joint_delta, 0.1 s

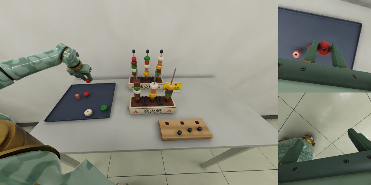R joints 19 63 -42 94 77 -72 44, 368 -434 598, 0 0 -100, 0 -100 0, 110. L joints 99 94 -85 99 -129 86 14, 466 599 929, 34 21 -92, 52 -86 0, 32. Torso joints 236. Base. Head 30 42. Camera 183 42 1277, 64 37 -67, 50 -87 0

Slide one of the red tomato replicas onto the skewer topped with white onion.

L512475542565457598525496 B500500500
